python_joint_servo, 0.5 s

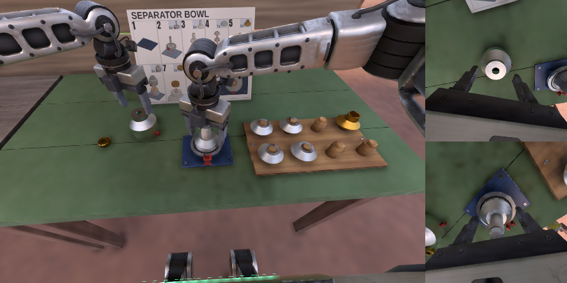R joints 96 13 -104 93 -84 77 -72, 419 1 67, 0 0 -100, -50 -87 0, 82. L joints 95 39 -97 84 -86 86 21, 512 204 103, 0 0 -100, -40 -92 0, 76. Torso joints 378. Base. Head -3 52. Camera 116 -3 425, 62 -3 -78, -4 -100 0
right.servo_j([1.680, 0.226, -1.819, 1.619, -1.471, 1.346, -1.255])
right.gripper.move(0.082)
left.servo_j([1.650, 0.676, -1.690, 1.463, -1.497, 1.508, 0.366])
left.gripper.move(0.076)
torso.move(0.378)
base.move(0.000, 0.000, 0.000)
head.move(-0.045, 0.902)

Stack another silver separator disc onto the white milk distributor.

right.servo_j([1.836, 0.337, -1.693, 1.692, -1.324, 1.511, -1.291])
right.gripper.move(0.086)
left.servo_j([1.650, 0.675, -1.690, 1.463, -1.497, 1.508, 0.367])
head.move(-0.044, 0.900)
